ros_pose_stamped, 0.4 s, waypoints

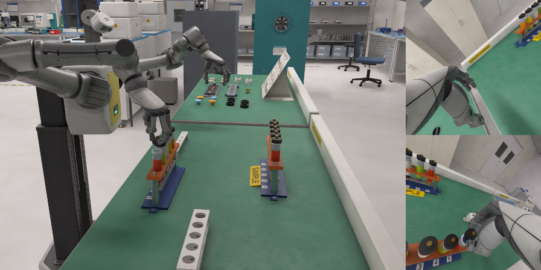R 341 -529 203, 0 0 -100, 70 -71 1, 24, tips 15 29 134, 25 69 135, 6 69 135, -11 47 60. L 558 193 223, 0 0 -100, -96 27 0, 69, tips 12 -8 134, 26 -93 136, 7 -94 136, -11 -44 71. Base. Camera 434 -1552 567, 3 94 -33, 100 -4 0
right_pose: {position: {x: 0.3409, y: -0.5287, z: 0.2031}, orientation: {x: 0.924, y: 0.381, z: 0.002, w: 0.002}}
right_gripper: {position: 0.0244}
right_thumb: {thumb_x: 0.0150, thumb_y: 0.0287, thumb_z: 0.1338}
right_index: {index_x: 0.0253, index_y: 0.0693, index_z: 0.1351}
right_middle: {middle_x: 0.0065, middle_y: 0.0692, middle_z: 0.1346}
right_ring: {ring_x: -0.0107, ring_y: 0.0471, ring_z: 0.0599}
left_pose: {position: {x: 0.5577, y: 0.1929, z: 0.2233}, orientation: {x: -0.606, y: 0.796, z: 0.000, w: 0.002}}
left_gripper: {position: 0.0688}
left_thumb: {thumb_x: 0.0117, thumb_y: -0.0085, thumb_z: 0.1342}
left_index: {index_x: 0.0261, index_y: -0.0932, index_z: 0.1359}
left_middle: {middle_x: 0.0070, middle_y: -0.0938, middle_z: 0.1355}
left_ring: {ring_x: -0.0107, ring_y: -0.0436, ring_z: 0.0711}
base: {forward: 0.0000, left: 0.0000, turn_left: 0.000}

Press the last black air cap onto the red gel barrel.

right_pose: {position: {x: 0.3375, y: -0.5301, z: 0.1961}, orientation: {x: 0.924, y: 0.383, z: 0.001, w: -0.001}}
right_gripper: {position: 0.0094}
right_thumb: {thumb_x: 0.0160, thumb_y: 0.0475, thumb_z: 0.1285}
right_index: {index_x: 0.0238, index_y: 0.0598, index_z: 0.1322}
right_middle: {middle_x: 0.0063, middle_y: 0.0613, middle_z: 0.1316}
right_ring: {ring_x: -0.0106, ring_y: 0.0464, ring_z: 0.0600}
left_pose: {position: {x: 0.5589, y: 0.1925, z: 0.2227}, orientation: {x: -0.606, y: 0.795, z: 0.000, w: 0.001}}
left_gripper: {position: 0.0687}
left_thumb: {thumb_x: 0.0117, thumb_y: -0.0087, thumb_z: 0.1342}
left_index: {index_x: 0.0260, index_y: -0.0929, index_z: 0.1356}
left_middle: {middle_x: 0.0069, middle_y: -0.0931, middle_z: 0.1354}
left_ring: {ring_x: -0.0108, ring_y: -0.0437, ring_z: 0.0708}
base: {forward: 0.0000, left: 0.0002, turn_left: 0.000}
